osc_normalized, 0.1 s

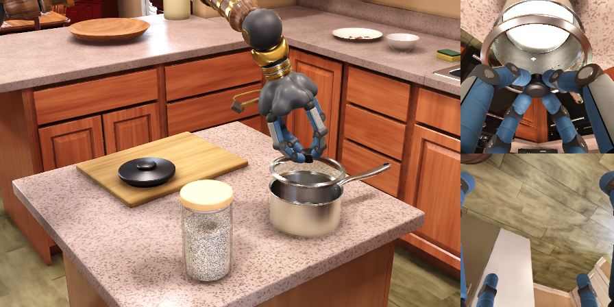R 563 -370 367, 9 5 -100, 77 -64 4, 195, tips 0 -110 179, 109 0 179, 0 109 179, -109 0 179. L 838 456 177, 33 15 -93, -90 36 -26, 29, tips 0 23 178, 24 -1 178, 0 -25 178, -24 -1 178. Camera 1319 -663 708, -47 78 -41, 86 52 0

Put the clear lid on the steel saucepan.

[0.000, 0.000, 0.000, 0.000, 0.000, 0.000, -1.00, 0.000, 0.000, 0.000, 0.000, 0.000, 0.000, 0.000, 0.000, 0.000, 0.000, 0.000, 0.000, -0.001, 0.001, -0.028, 0.012, 0.006, 0.000, 0.86, 0.000, 0.000, 0.000, 0.000, 0.000, 0.000, 0.000, 0.000, 0.000, 0.000, 0.000, 0.000]
